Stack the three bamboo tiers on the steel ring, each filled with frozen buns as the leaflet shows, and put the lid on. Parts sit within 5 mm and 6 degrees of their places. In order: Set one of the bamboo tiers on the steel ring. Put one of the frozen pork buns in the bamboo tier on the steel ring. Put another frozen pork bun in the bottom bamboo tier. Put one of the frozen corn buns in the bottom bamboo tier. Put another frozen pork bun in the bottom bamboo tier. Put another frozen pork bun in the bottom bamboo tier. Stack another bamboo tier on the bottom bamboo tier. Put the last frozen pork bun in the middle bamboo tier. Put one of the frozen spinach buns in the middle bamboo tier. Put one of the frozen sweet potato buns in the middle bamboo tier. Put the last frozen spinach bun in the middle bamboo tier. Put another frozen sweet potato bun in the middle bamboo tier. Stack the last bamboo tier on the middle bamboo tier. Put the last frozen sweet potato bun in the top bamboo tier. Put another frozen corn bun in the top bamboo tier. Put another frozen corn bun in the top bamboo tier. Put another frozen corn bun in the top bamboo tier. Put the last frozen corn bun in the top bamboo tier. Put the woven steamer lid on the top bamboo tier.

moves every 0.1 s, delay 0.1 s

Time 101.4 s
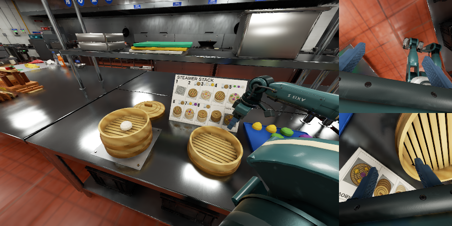C534 R583589365488598514426500432071e621536289 L371517252499600499585501553110e400483185 E468534

R557509501e504501484
R557509501502500501500e503501487
R557510500502500501500e502503491
R558509500502500501500
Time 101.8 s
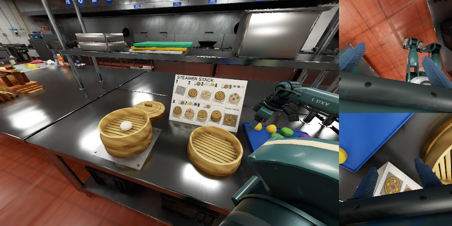C534 R604593365486598515426500432071e623536282 L371517252499600499585501553110e400483185 E468534

R558510500502500501500
R557509501502500501500
R553508501502500501500
R545507500
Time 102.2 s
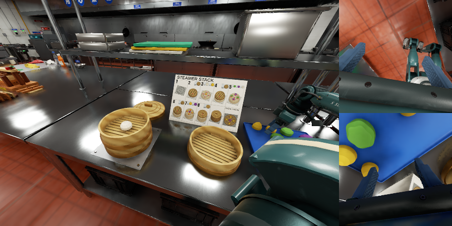C534 R631597365483597518426500432071e623537282 L371517252499600499585501553110e400483185 E468534

R534506500501500500500
R523504501501500500500
R511502501
R504500500
